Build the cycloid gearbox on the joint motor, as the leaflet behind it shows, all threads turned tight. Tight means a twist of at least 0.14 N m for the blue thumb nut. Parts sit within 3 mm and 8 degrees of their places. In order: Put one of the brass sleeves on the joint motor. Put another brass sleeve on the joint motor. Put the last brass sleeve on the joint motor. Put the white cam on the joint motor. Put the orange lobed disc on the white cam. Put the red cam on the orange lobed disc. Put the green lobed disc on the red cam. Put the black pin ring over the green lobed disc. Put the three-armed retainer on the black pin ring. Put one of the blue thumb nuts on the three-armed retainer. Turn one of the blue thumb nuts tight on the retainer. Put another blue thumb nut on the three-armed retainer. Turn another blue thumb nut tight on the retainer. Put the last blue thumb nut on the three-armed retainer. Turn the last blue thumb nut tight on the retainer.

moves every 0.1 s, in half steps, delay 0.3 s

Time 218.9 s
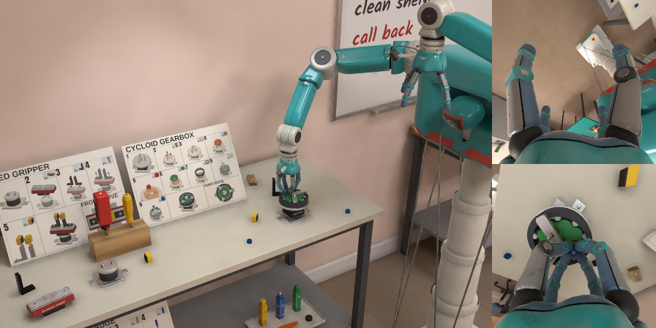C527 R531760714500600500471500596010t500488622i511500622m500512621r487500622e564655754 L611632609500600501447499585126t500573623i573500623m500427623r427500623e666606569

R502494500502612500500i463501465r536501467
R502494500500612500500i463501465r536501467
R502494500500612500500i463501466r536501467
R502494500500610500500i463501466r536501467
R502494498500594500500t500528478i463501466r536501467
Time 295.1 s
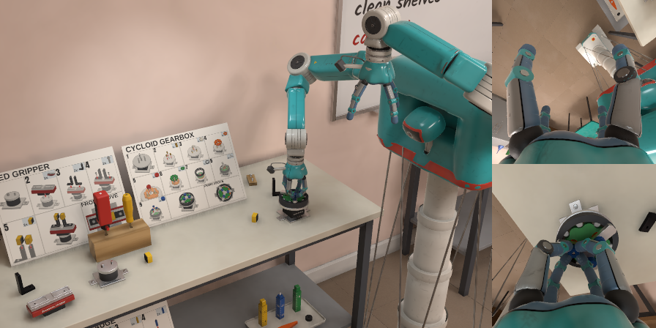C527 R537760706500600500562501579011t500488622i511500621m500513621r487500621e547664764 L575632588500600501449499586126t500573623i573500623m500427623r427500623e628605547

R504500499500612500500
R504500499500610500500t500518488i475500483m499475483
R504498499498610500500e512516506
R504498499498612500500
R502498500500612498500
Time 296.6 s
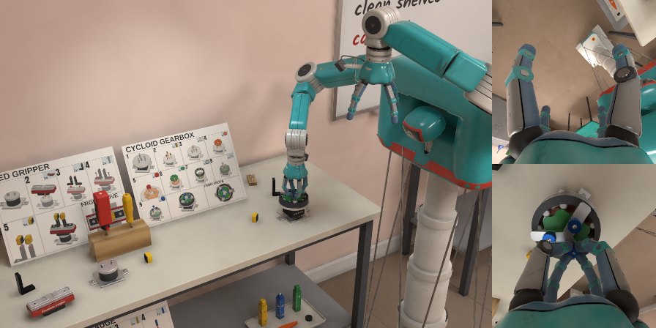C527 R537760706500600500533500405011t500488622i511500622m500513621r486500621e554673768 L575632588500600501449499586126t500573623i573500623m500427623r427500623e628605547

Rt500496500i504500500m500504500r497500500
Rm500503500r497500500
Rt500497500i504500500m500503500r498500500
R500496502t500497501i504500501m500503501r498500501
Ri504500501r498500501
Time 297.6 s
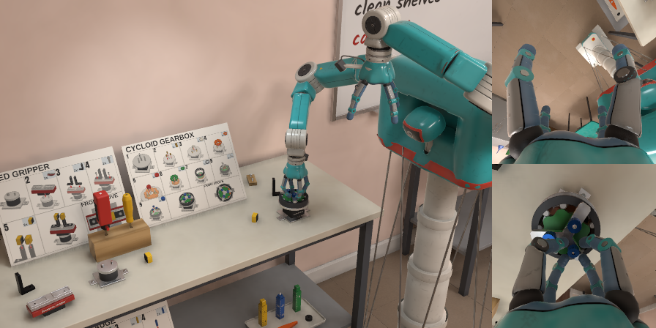C527 R537760706500600500533500406027t500480623i520500623m500520623r480500623e554673768 L575632588500600501449499586126t500573623i573500623m500427623r427500623e628605547

R502494502500446500500e489482496
R500496502500412500500
R500498502500396500500
R502498500500390500500
R500496500500390500500
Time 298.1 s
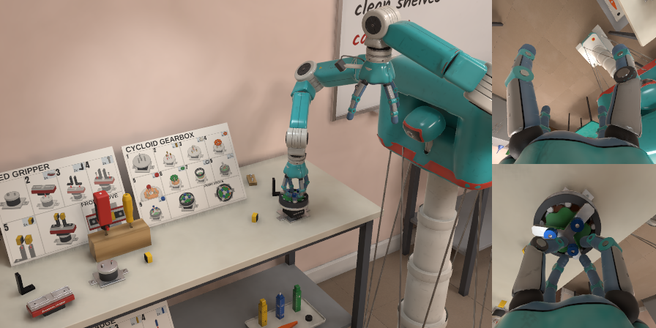C527 R537759706500600500550500414029t500479623i521500623m500521623r479500623e553671768 L575632588500600501449499586126t500573623i573500623m500427623r427500623e628605547

R502496500500390500500
R502498502500390500500e486482491
R502498500500390500500
R500498500500390500500
R500498502500392500500
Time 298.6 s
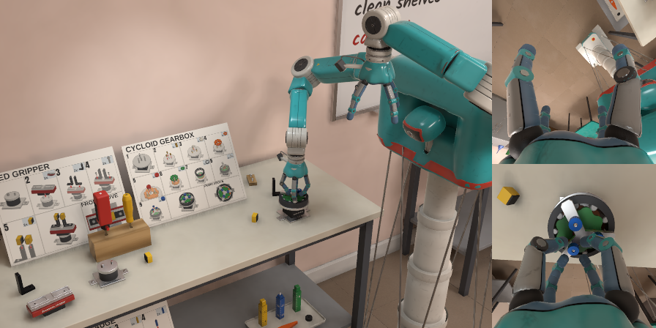C527 R537759706500600500600500495029t500479623i521500623m500521623r479500623e550667766 L575632588500600501449499586126t500573623i573500623m500427623r427500623e628605547

R500498502502392500500
R502496500500390500500e487484489
R502496500500390500500
R500498502500390500500
R502498502500390500500
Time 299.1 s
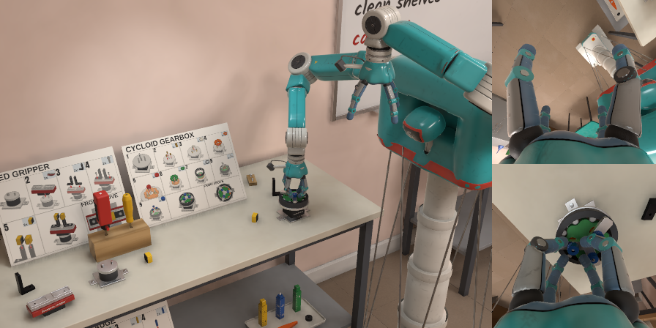C527 R537759706500600500565500576029t500479623i521500623m500521623r479500623e547663764 L575632588500600501449499586126t500573623i573500623m500427623r427500623e628605547

R502498502500392500500
R500496500500392500500e486484485
R500498500500390500500
R500498500500390500500
R502498502500392500500
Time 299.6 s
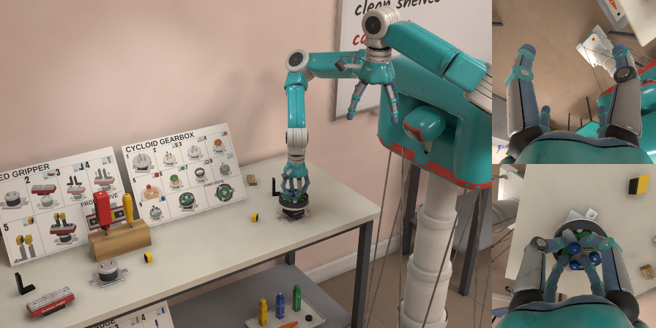C527 R537759706500600500461500592029t500479623i521500623m500521623r479500623e544659762 L575632588500600501449499586126t500573623i573500623m500427623r427500623e628605547

R502496502500392500500
R502496502500390500500
R500498500502390500500e489488486
R500498500502392500500
R500498500500390500500e488486482
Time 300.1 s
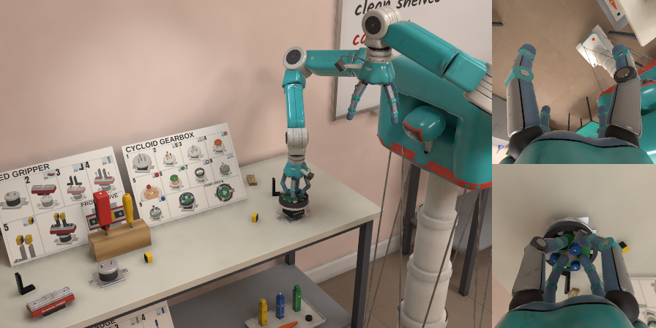C527 R537759706500600500401500515029t500479623i521500623m500521623r479500623e542656759 L575632588500600501449499586126t500573623i573500623m500427623r427500623e628605547

R502498502500390500500
R502498500500390500500
R502498500500396500500
R500500500500420500500
R500502502500448500500
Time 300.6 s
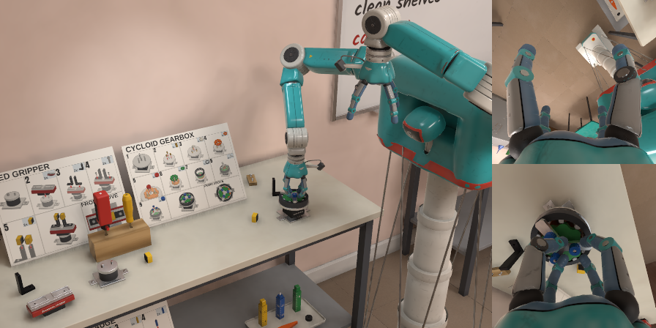C527 R537759706500600500428500431029t500479623i521500623m500521623r479500623e539652755 L575632588500600501449499586126t500573623i573500623m500427623r427500623e628605547

R502502502500476500500
hold
hold
Rt500504500i496500500m500497500r503500500
Rt500505500m500496500r504500500
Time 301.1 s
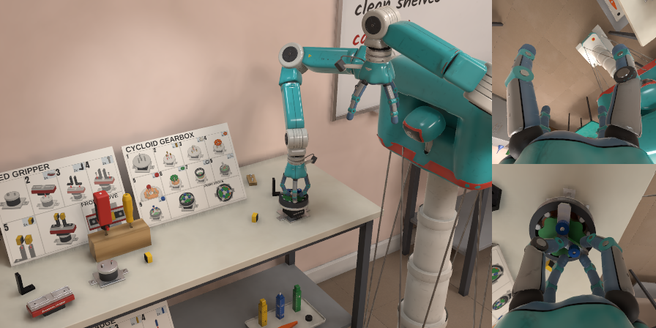C527 R537759706500600500492500400029t500479623i521500623m500521623r479500623e537650753 L575632588500600501449499586126t500573623i573500623m500427623r427500623e628605547

Rt500505500i495500500m500496500r504500500
Rt500505500i495500500m500496500r504500500
Ri495500500m500496500r505500500
Rm500496500
Rt500506497i491500496m500491496r509500496
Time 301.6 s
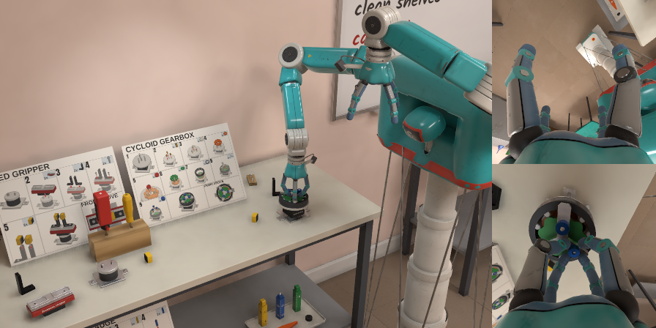C527 R537759706500600500492500400020t500484623i517500623m500518623r482500623e537651753 L575632588500600501449499586126t500573623i573500623m500427623r427500623e628605547

Rt500512493i484500491m500484491r516500491
R502498500500506500500t500511494i486500492
R502496500500544500500t500509495i488500493m500487493r513500493
R502496500500586500500e506510509
R502496502500606500500
R500496502500610500500
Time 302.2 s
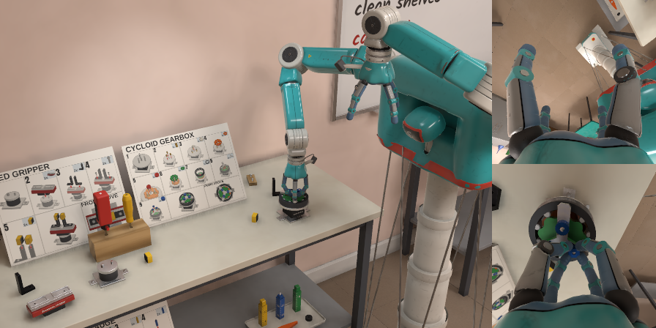C527 R537760706500600500491500400012t500488622i512500622m500514622r486500622e537651753 L575632588500600501449499586126t500573623i573500623m500427623r427500623e628605547

R500496502500612500500
R500496502500612500500
R500496502500610502500t500510494i485500491m500485491r515500491e508512510
R500496502500610502500t500512493i483500490m500483490r517500490
R502496502500610500500t500513492i481500488m500481488r519500489
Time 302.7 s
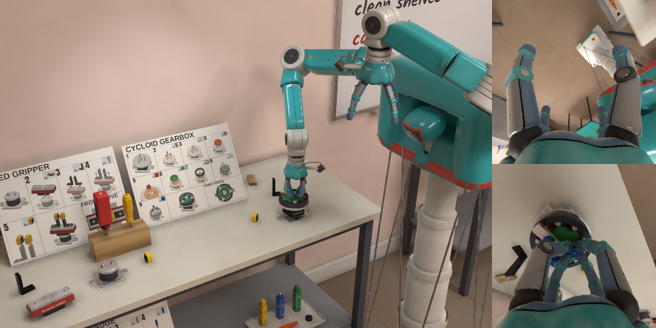C527 R537760706500600500415500447012t500488622i512500622m500514622r486500622e540654756 L575632588500600501449499586126t500573623i573500623m500427623r427500623e628605547

R503496503498610500500t500514492i480500487m500480488r519500488
R503496503498612500500r520500488e508508508
R503496503500610500500
R503496503500612500500
R503496503500610500500
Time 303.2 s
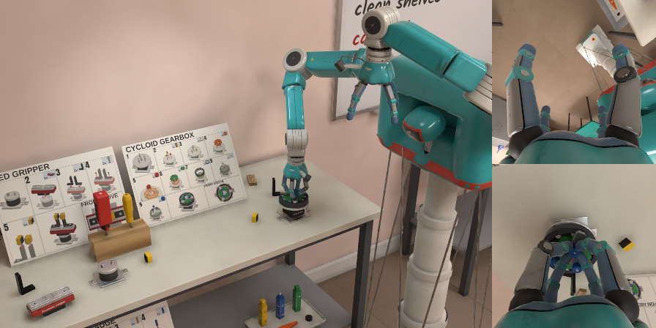C527 R537760705500600500411500545012t500488622i512500622m500514622r487500622e542658760 L575632588500600501449499586126t500573623i573500623m500427623r427500623e628605547

R503494503500610500500
R503496503500610500500
R505496503500610500500
R505494503500610500500e507510505
R505496503500610500500i481500488m500481489r519500489
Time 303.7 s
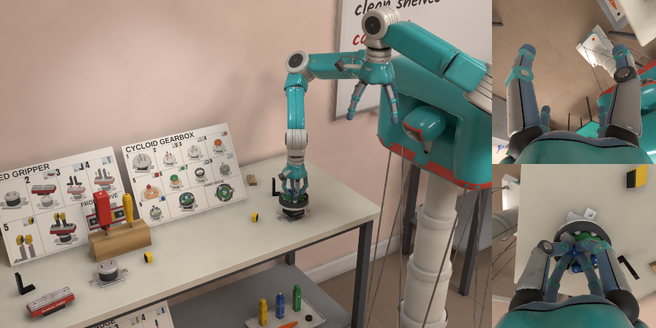C527 R537760705500600499492500600012t500488622i512500622m500513622r487500622e545661762 L575632588500600501449499586126t500573623i573500623m500427623r427500623e628605547

R504496501500610500500
R504494501500610500500
R504494501500612500500
R504496501500610500500
R504496501500610500500i482499489m500482489r519499489e510512506
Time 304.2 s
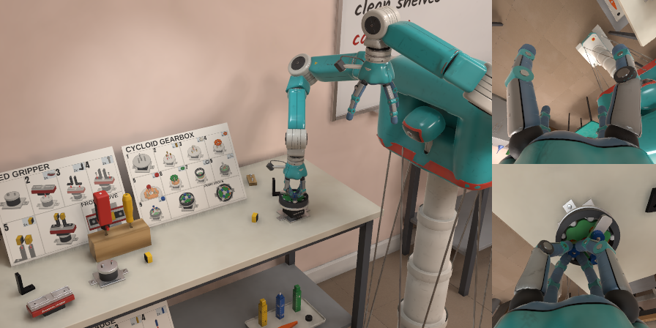C527 R537760706500600500581501559012t500488622i512500622m500513622r487500622e548665765 L575632588500600501449499586126t500573623i573500623m500427623r427500623e628605547

R504494501500610500500
R504494499500610500500
R504494499500610500500
R504494499498610500500t500511494i486499492m500485492r515499491
R502494500498612500500t500509495i488499494m500487493r513499493e514516507
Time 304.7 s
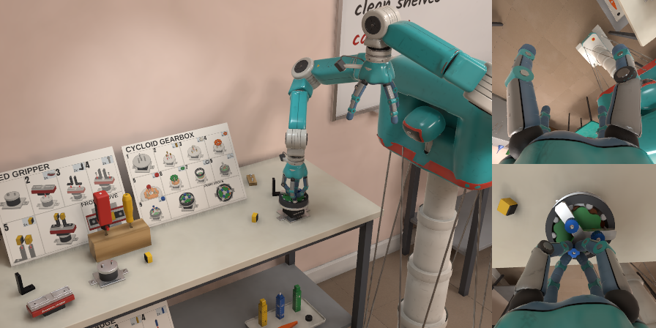C527 R537760706500600500592500462012t500488622i512500622m500513622r486500622e551669767 L575632588500600501449499586126t500573623i573500623m500427623r427500623e628605547

R502494500500602500500t500511494i486499492m500485492r515499491
R502496500500564500500t500510495i488499494m500487493r514499493
R502496500500524500500t500509495i489499493m500488493r512499493
Ri489499494r512499494
Ri489499494r512499493
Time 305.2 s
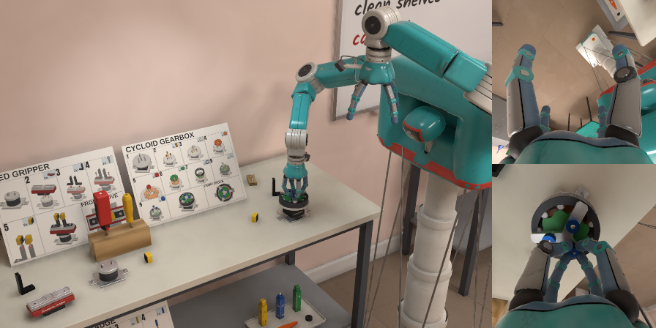C527 R537760706500600500526500403012t500488622i512500622m500514622r486500622e555674768 L575632588500600501449499586126t500573623i573500623m500427623r427500623e628605547

hold
Ri488499494m500487493r513499493
R502494500
R502492500t500510495i487499493r514499493
hold
Rt500511494i486499492m500485491r516499491
Rt500512493i484499491m500483491r517499490
Rt500513492i483499490m500482489r519499489
Rt500507496i491499495m500490495r510499495
Rt500499500i501500500m500501500r500500501
Rt500498500i502500500m500502500r498500500
Rt500498500i503500500m500503500r497500500
Rt500497500i503500500m500504500r497500499
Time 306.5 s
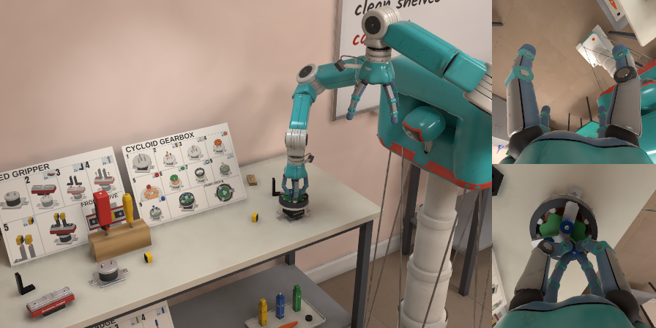C527 R537760706500600500507500400012t500488622i512500622m500514622r486500622e555675769 L575632588500600501449499586126t500573623i573500623m500427623r427500623e628605547

Rt500494500i505500500m500505500r495500500
Ri505500500r496500500
hold
Ri503500501m500502501
Rm500501501
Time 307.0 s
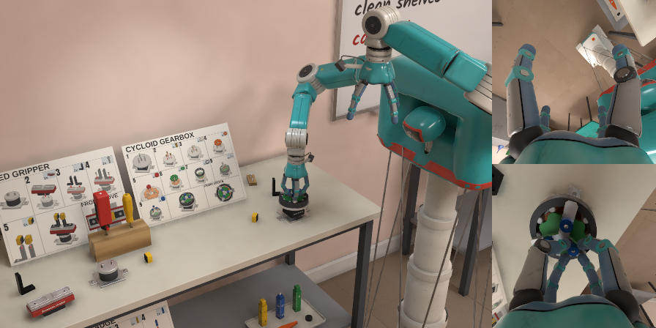C527 R537759705500600500507500400020t500484623i516500622m500517622r483500623e555675769 L575632588500600501449499586126t500573623i573500623m500427623r427500623e628605547

hold
R500496502
R500494500500498500500
R502494500500492500500
R502494500500466500500
R502496502500428500500
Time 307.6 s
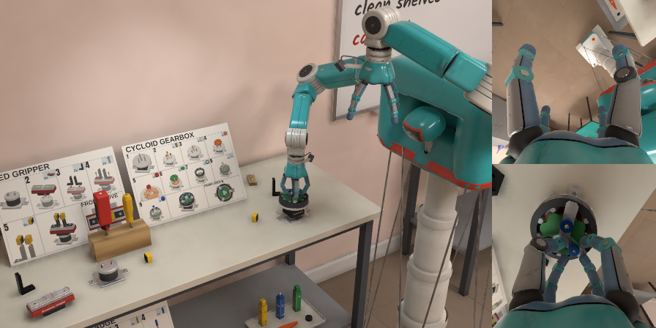C527 R537759706500600500507500400028t500479623i521500623m500521623r479500623e555675769 L575632588500600501449499586126t500573623i573500623m500427623r427500623e628605547

R500496502500404500500
R500498500500396500500e484478493
R502498500500392500500
R502498500500394500500
R502496502500394500500
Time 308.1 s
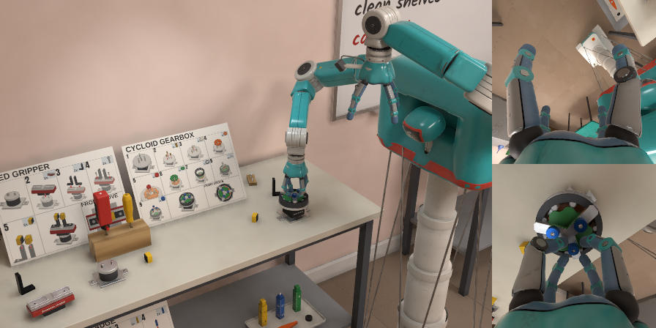C527 R537758706500600500559500419028t500479623i521500623m500521623r479500623e554672768 L575632588500600501449499586126t500573623i573500623m500427623r427500623e628605547

R500496502500394500500
R500498500500392500500e483480489
R500498500500392500500
R500496500500394500500
R502496502500394500500
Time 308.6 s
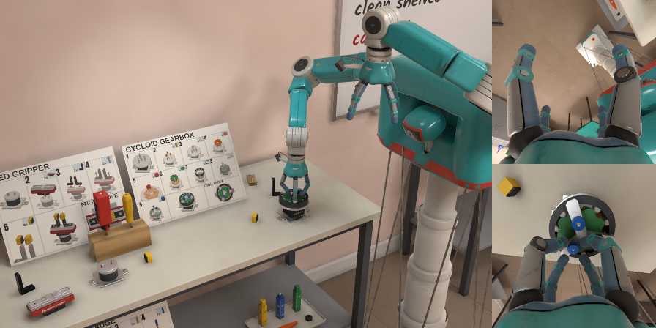C527 R537758706500600500600500505028t500479623i521500623m500521623r479500623e550667766 L575632588500600501449499586126t500573623i573500623m500427623r427500623e628605547

R502498502500394500500
R502498502500394500500
R502498500500394500500
R502498500500394500500e487484489
R500498500500392500500
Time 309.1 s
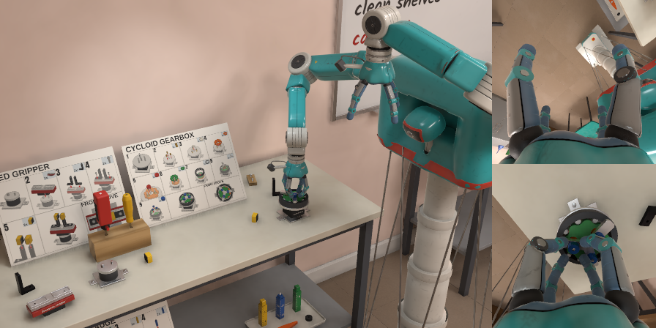C527 R537758706500600500550500586028t500479623i521500623m500521623r479500623e547663764 L575632588500600501449499586126t500573623i573500623m500427623r427500623e628605547

R500496500500392500500
R500496502500394500500
R502498502500394500500
R502498502500394500500
R500498500500392500500e489488486
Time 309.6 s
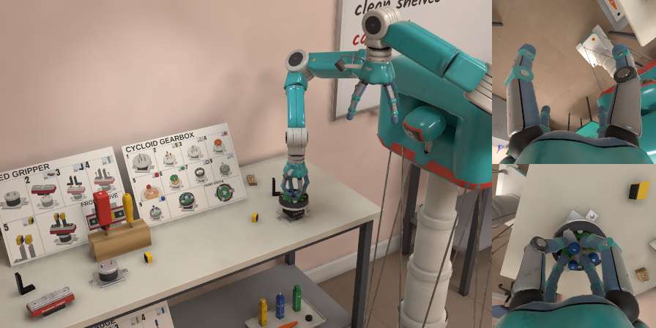C527 R537758706500600500455500589028t500479623i521500623m500521623r479500623e544659762 L575632588500600501449499586126t500573623i573500623m500427623r427500623e628605547

R500498500500392500500
R500498500500394500500
R502498502502394500500
R502496502502394500500
R502496500500392500500e489484486
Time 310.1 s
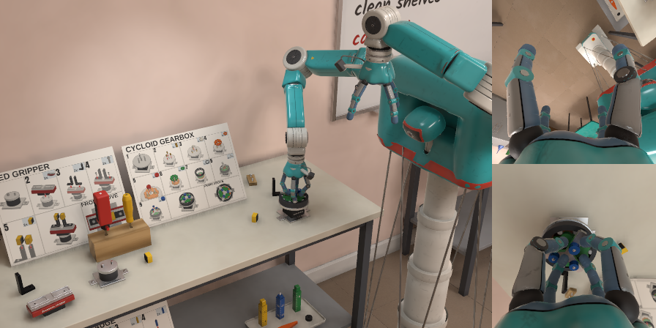C527 R537758706500600500402500521028t500479623i521500623m500521623r479500623e542656759 L575632588500600501449499586126t500573623i573500623m500427623r427500623e628605547

R502498500500394500500
R500498500500392500500
R502498502500394500500
R502500502500410500500
R502502500500436500500
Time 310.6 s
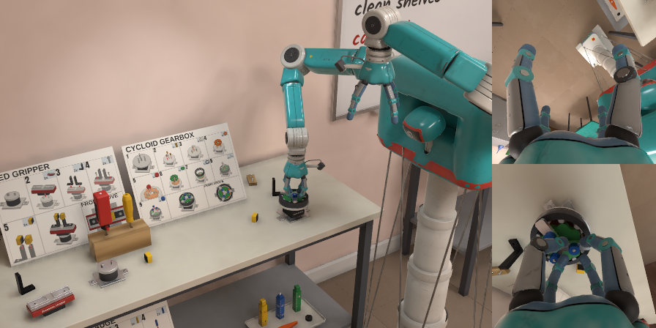C527 R537758706500600500436500423028t500479623i521500623m500521623r479500623e539653756 L575632588500600501449499586126t500573623i573500623m500427623r427500623e628605547

R500504500500462500500e493498489
hold
hold
hold
hold
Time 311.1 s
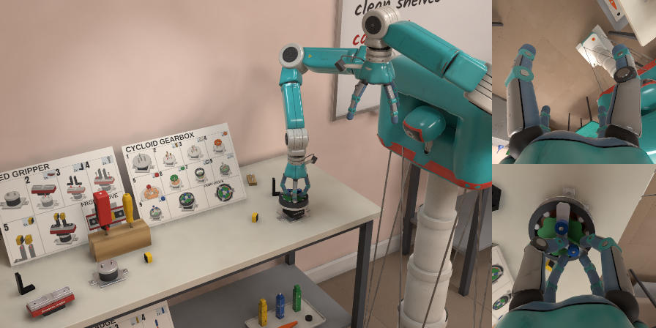C527 R537759706500600500492500400028t500479623i521500623m500521623r479500623e538651754 L575632588500600501449499586126t500573623i573500623m500427623r427500623e628605547

hold
hold
R500500502
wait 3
Rt500505500i495500500m500495500r504500500
hold
Rt500505500i495500500m500495500r504500500
Rt500505500i495500500m500495500r504500500
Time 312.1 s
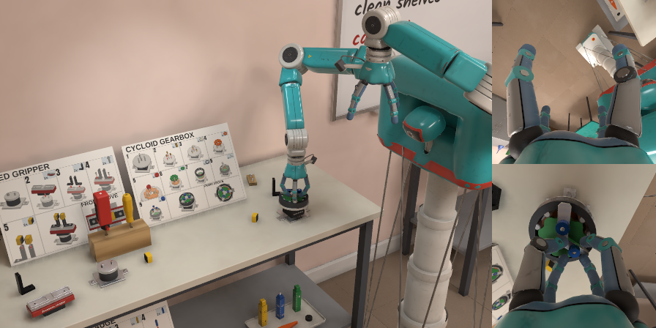C527 R537760706500600500492500400028t500479623i521500623m500521623r479500623e538651753 L575632588500600501449499586126t500573623i573500623m500427623r427500623e628605547

Rt500503500m500496500r504500500
Rt500503499i495500498m500495498r504500499
Rt500509495i486500492m500485492r513500493
Rt500515491i478500486m500478486r521500487
R502496502500524500500t500513492i480500488m500479487r519500488
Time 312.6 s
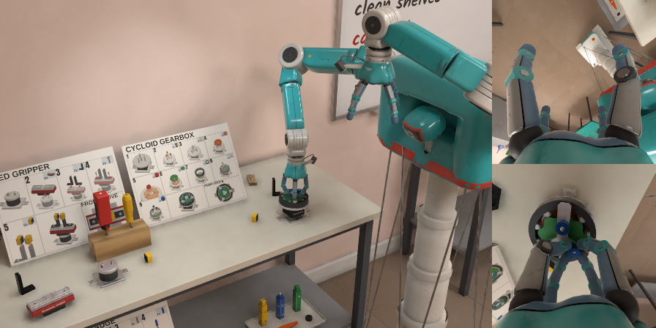C527 R537760706500600500492500400015t500486623i514500624m500515624r485500623e538651753 L575632588500600501449499586126t500573623i573500623m500427623r427500623e628605547

R502496502500568500500t500513492
R500496502500598500500t500514492i480500488m500478487r520500488
R500496502500610500500i479500487m500478486
R500496502500612500500t500514491i479500486m500477485r521500487
R500496502500610500500e508512510
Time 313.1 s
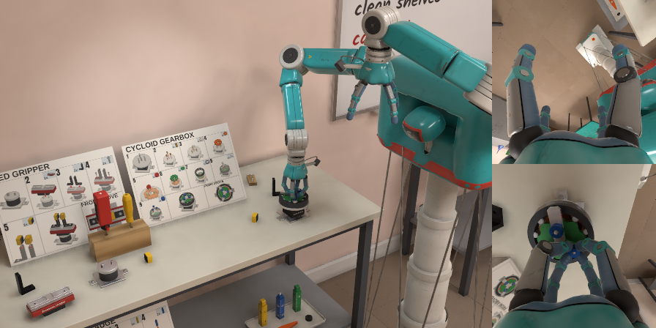C527 R537760706500600500461500408012t500488622i512500622m500513622r487500622e538652754 L575632588500600501449499586126t500573623i573500623m500427623r427500623e628605547

R500496502500610500500
R500494502500612502500
R500494502500612502500t500515491i478500486
R501496504500610500500i477500485m500476484r521500486
R501496504500610500500e508508510
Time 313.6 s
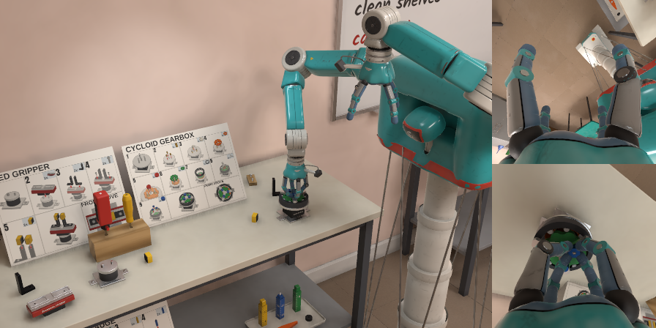C527 R537760705500600500401500485012t500488622i512500622m500513622r487500622e541656758 L575632588500600501449499586126t500573623i573500623m500427623r427500623e628605547

R503494503500612500500m500477485
R503496503500610500500
R503496503500612500500
R503494503500612502500
R503494503500610502500e508508508
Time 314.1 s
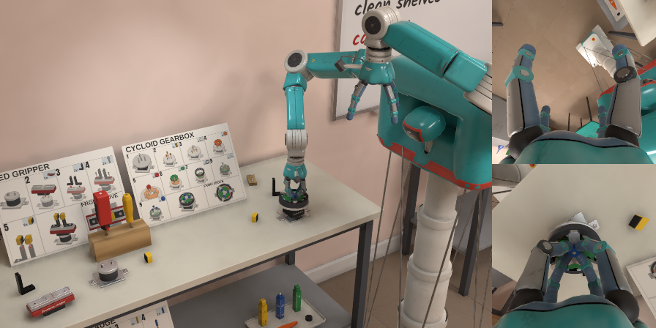C527 R537760705500600500429500570011t500488622i512500622m500513622r487500622e543659761 L575632588500600501449499586126t500573623i573500623m500427623r427500623e628605547

R503494503500610500500
R503494503500610500500i478500486r520500487
R503496503500612500500
R502494502500610500500
R502494502500612500500
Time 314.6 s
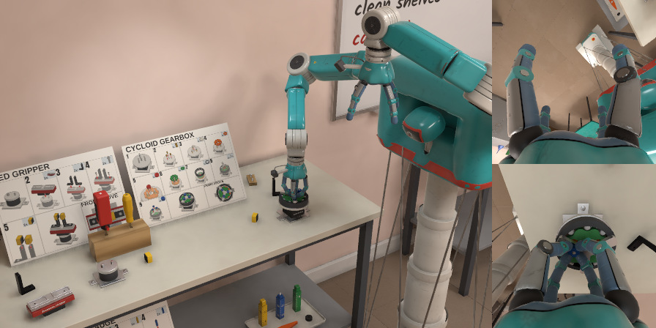C527 R537760706500600500523500597011t500488622i512500622m500513622r487500622e546663763 L575632588500600501449499586126t500573623i573500623m500427623r427500623e628605547

R502494502500610500500e510510508
R504494501500610500500
R504494501500610500500
R502494502500610500500
R502494502500610500500
